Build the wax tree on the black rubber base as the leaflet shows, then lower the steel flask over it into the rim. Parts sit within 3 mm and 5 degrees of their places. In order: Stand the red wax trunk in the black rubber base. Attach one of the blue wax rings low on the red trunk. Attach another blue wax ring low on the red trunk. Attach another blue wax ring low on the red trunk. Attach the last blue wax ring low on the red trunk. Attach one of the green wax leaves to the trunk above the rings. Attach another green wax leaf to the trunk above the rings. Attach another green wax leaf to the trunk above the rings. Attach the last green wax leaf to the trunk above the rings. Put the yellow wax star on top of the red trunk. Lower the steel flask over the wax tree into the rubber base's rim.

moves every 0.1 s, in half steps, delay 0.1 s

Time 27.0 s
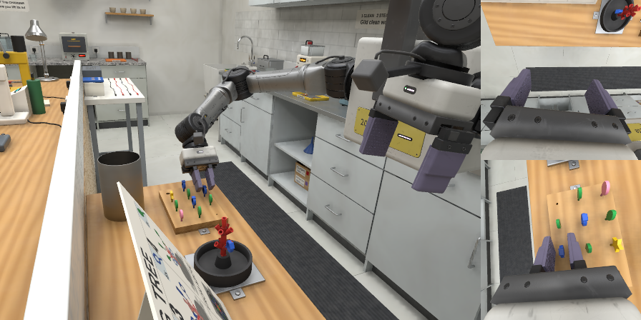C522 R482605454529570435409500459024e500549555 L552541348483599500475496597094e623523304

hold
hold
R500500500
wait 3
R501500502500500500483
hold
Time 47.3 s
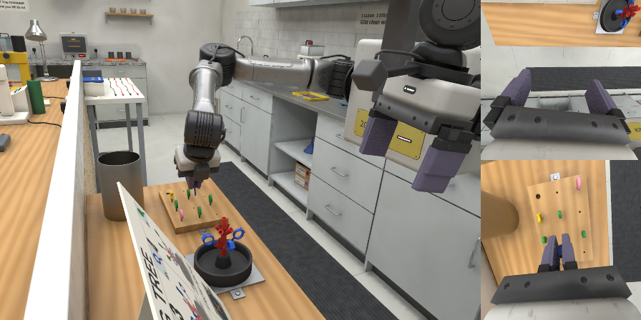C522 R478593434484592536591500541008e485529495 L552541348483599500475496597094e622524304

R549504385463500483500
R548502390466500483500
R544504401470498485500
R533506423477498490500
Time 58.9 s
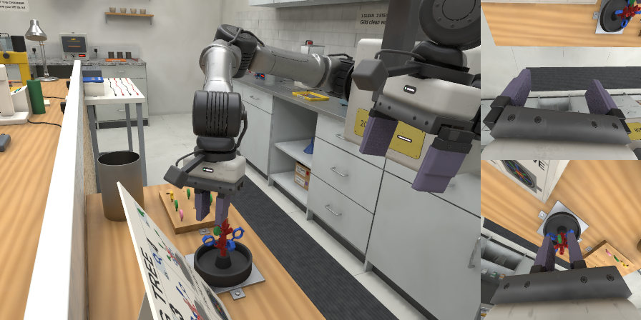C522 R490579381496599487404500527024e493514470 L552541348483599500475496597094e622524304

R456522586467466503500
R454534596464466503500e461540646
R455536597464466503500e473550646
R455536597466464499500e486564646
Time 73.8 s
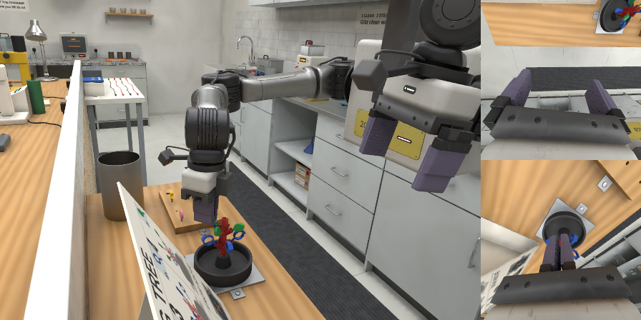C522 R488589392498600500537501593005e490542474 L552541348483599500475496597094e622524304

hold
R500500500
hold
hold
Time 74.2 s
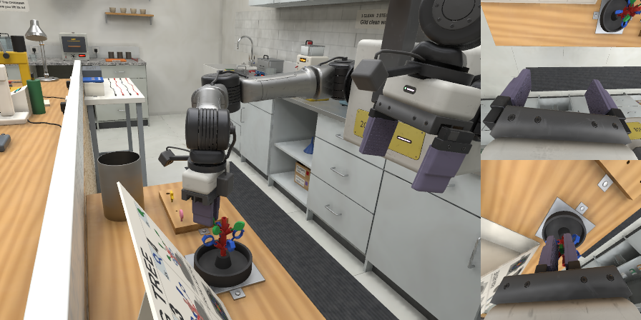C522 R488590392498600500536501593024e490542474 L552541348483599500475496597094e622524304

hold
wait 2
R497490502
R492476503501496502500
R488454507502482506500
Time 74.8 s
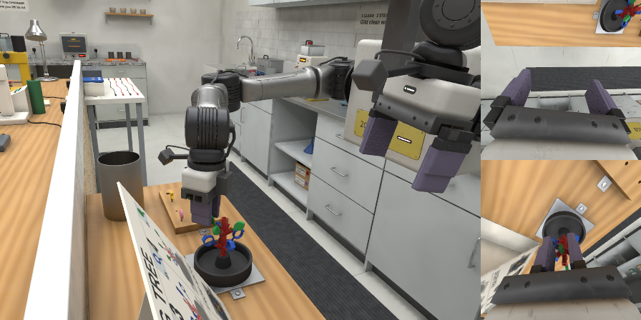C522 R487587393498600500536501593024e490541474 L552541348483599500475496597094e622524304

R485442517503464510500
R480452536502442519500
R476474557503424526500
R473502575498410530500
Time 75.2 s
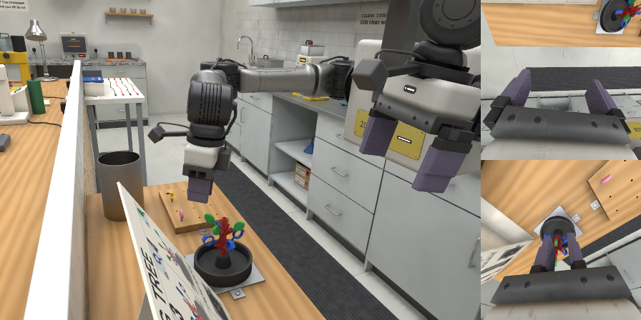C522 R483578400485599498497501600024e487534482 L552541348483599500475496597094e622524304

R470524588492402532500
R471534592486400531500
R473534591481402528500e501522662
R478532584477406523500e516524661
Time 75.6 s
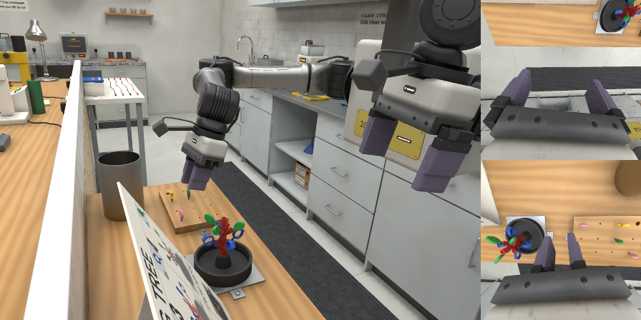C522 R477584421473591469426501567024e485537512 L552541349483599500475496597094e623523304

R479530580477410519500e527518647
R485528571476420511500e533514625
R488522558478432507500
R490520552480440503500
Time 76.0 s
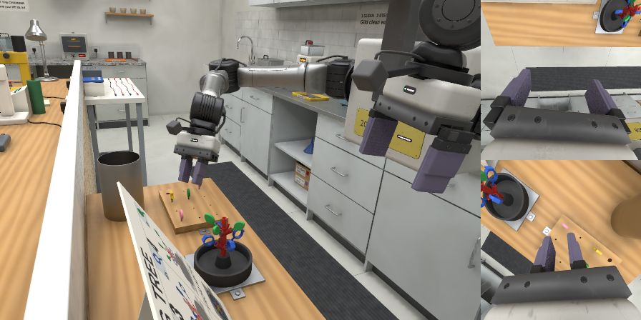C522 R474590434488583446403501523024e491540539 L552541349483599500475496597094e623523304

R489520550481442502500
R490524549480444501500e526538546
R492530547482444499500e525560531
R496534544483446498500e525572521
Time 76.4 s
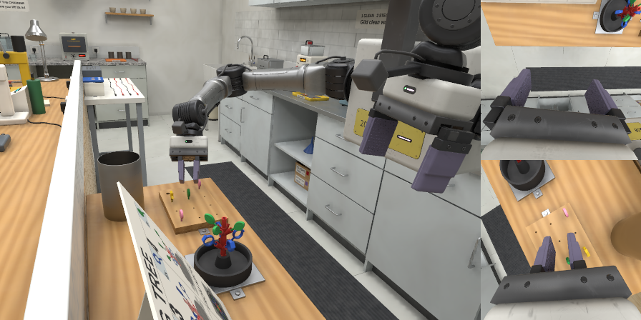C522 R472595444513575435402501482024e497548549 L552541349483599500475496597094e623523304

R499544531485456497500e519564508
R501550520488470497500e510546497
R501542507494484499500e504528492
R500528503
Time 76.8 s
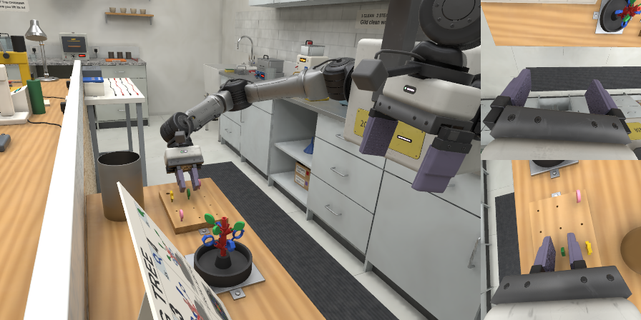C522 R472604449530569433409500460024e499559549 L552541348483599500475496597094e623523304

R500516500
hold
R500502500
hold
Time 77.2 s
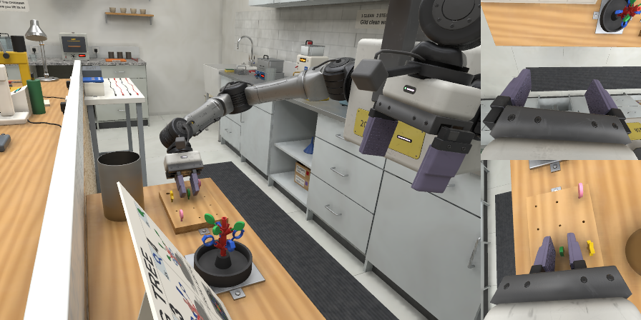C522 R472606449529569434408500460024e499560549 L552541348483599500475496597094e623523304

hold
R500500500500500500482
hold
hold
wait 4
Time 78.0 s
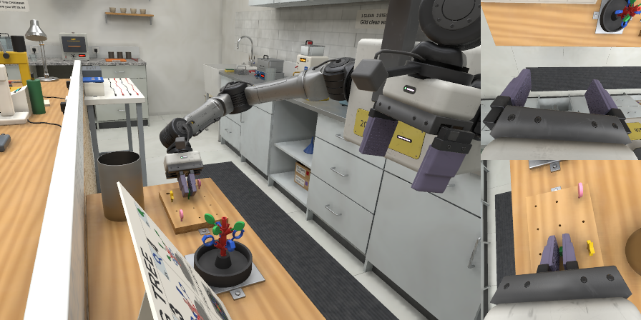C522 R472606449529569434408500460005e499560549 L552541348483599500475496597094e623523304

hold
R500500500500500500497
hold
hold
R500500500500500500506
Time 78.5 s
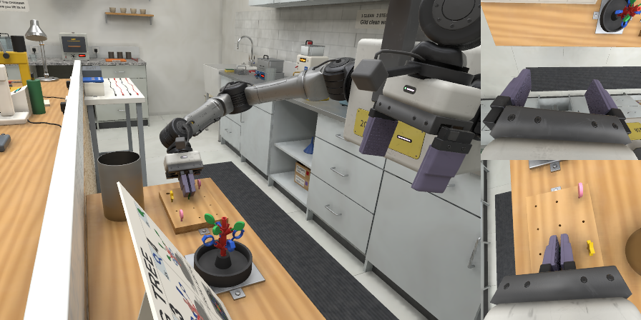C522 R472606449529569434408500460005e499560549 L552541348483599500475496597094e623523304

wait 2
R500494500
R500488500
R500478500
R503472498501496502500
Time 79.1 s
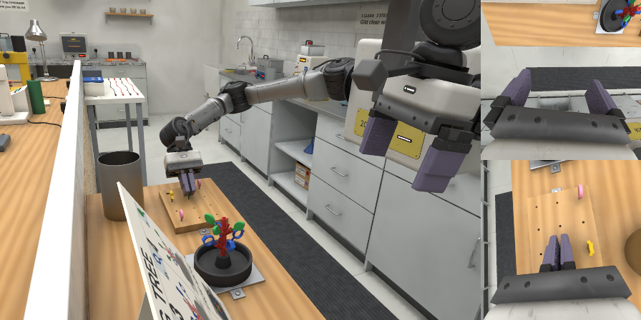C522 R472603449529569434408500460005e499559549 L552541348483599500475496597094e623523304

R518462488505476503500
R537460476513454507500
R554466465518432513500
R566476458521416519500
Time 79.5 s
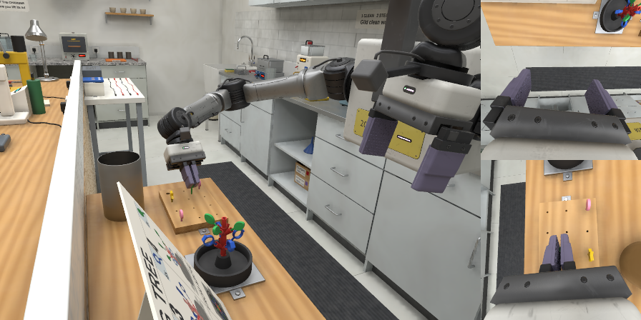C522 R477597446540574446420500440005e494555541 L552541349483599500475496597094e623523304

R572482456520408525500
R568484454517404528500e464472391
R560484450511406530500e471468390
R550484445505406532500e479468387
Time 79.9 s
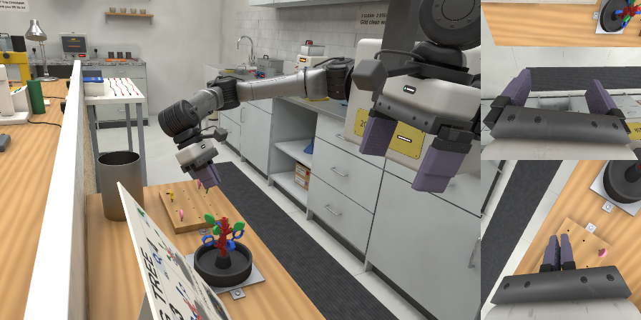C522 R493592435546589493484500401005e487550519 L552541348483599500475496597094e623523304

R537484435498406532500e487472388
R527484425494404531500e494470387
R519482418487404528500
R517484415483406527500
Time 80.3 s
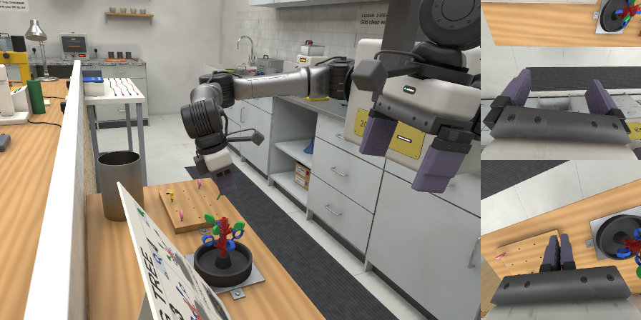C522 R499589420521597513551500414005e485544496 L552541348483599500475496597094e622524304

R514484418480412523500
R513486423479420519500
R508492440483440511500
R505498458487462506500
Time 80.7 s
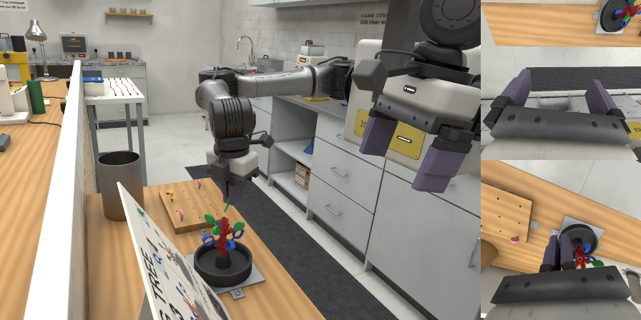C522 R502586405503600507588501452005e487541482 L552541348483599500475496597094e622524304

R501502479492482503500
R501502492498494501500
R500500497500498500500
R500500500
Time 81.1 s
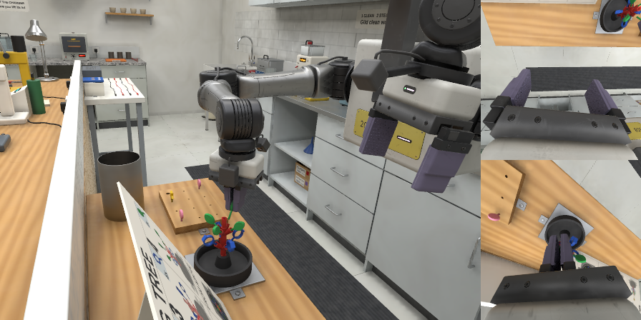C522 R502586401500600503593501463005e488541480 L552541349483599500475496597094e622524304

hold
hold
R499502498
R498504497
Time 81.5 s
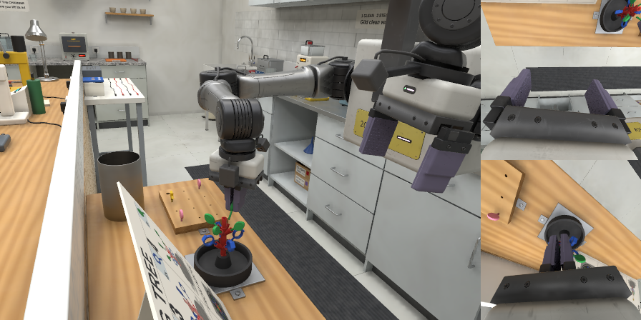C522 R502586401500600503593501463005e488541480 L552541348483599500475496597094e622524304

R498506494
R497508492499500498500
R497510492
R498510491
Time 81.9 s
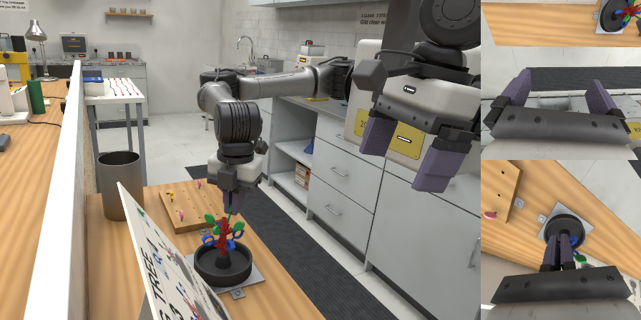C522 R501588399501600502593500463005e488542479 L552541348483599500475496597094e622524304

R498508491
R498506494
R498504497
R499502498500500500519
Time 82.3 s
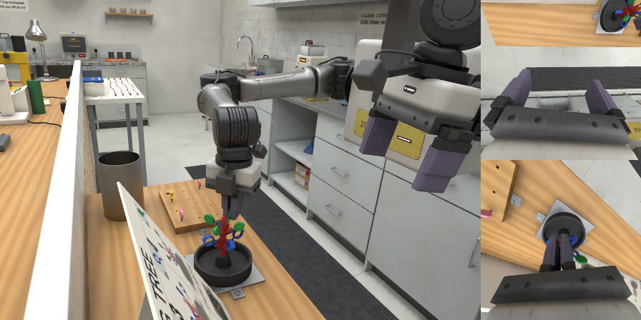C522 R501589398501600502593500463005e489543478 L552541348483599500475496597094e622524304

hold
hold
hold
hold
